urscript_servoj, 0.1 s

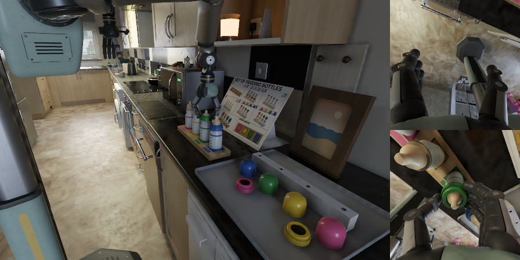R joints 100 25 -121 89 -63 10 -156, 565 -161 1059, -1 1 -100, 64 -77 -1, 48, tips 0 -34 144, 23 23 146, 0 32 146, -23 23 146. L joints 158 61 -135 136 -83 32 -116, 364 320 1299, 0 1 -100, 0 -100 -1, 126, tips 0 76 145, 23 -74 147, 0 -74 147, -23 -74 147. Torso joints 934. Base. Camera -18 -794 1331, 59 72 -37, 77 -63 0
servoj([1.7419, 0.4421, -2.1081, 1.5541, -1.1047, 0.1701, -2.7232]) # right
rq_move(157) # right
set_thumb([0.000, -0.034, 0.144]) # right
set_index([0.023, 0.023, 0.146]) # right
set_middle([0.000, 0.032, 0.146]) # right
set_ring([-0.023, 0.023, 0.146]) # right
servoj([2.7537, 1.0730, -2.3551, 2.3733, -1.4531, 0.5499, -2.0216]) # left
rq_move(0) # left
set_thumb([0.000, 0.076, 0.145]) # left
set_index([0.023, -0.074, 0.147]) # left
set_middle([0.000, -0.074, 0.147]) # left
set_ring([-0.023, -0.074, 0.147]) # left
set_torso([0.934])
set_base([0.000, 0.000, 0.0000])

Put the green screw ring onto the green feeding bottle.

servoj([1.7317, 0.4399, -2.1115, 1.5487, -1.0964, 0.1626, -2.7256]) # right
rq_move(187) # right
set_thumb([0.000, -0.008, 0.136]) # right
set_index([0.023, 0.007, 0.140]) # right
set_middle([0.000, 0.018, 0.143]) # right
set_ring([-0.023, 0.009, 0.141]) # right
set_base([0.000, 0.000, -0.0003])
